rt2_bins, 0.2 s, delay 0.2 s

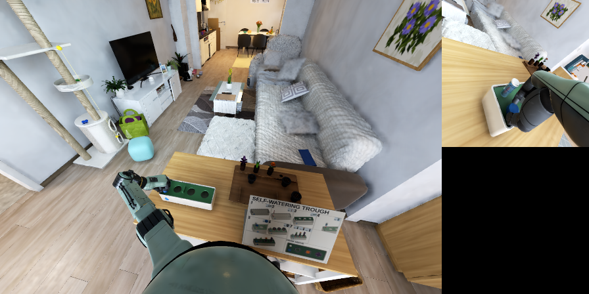R 610 348 102, 3 -9 -100, 47 -88 9, 13, tips 21 35 148, 22 78 150, 8 54 76, -14 51 68. Base. Camera 135 -2 931, 71 0 -70, 0 -100 0

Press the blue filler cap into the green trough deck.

0 129 129 132 128 128 128 255 128 128 128 128 128 128 128 128 128 128 128 128 128 128 128
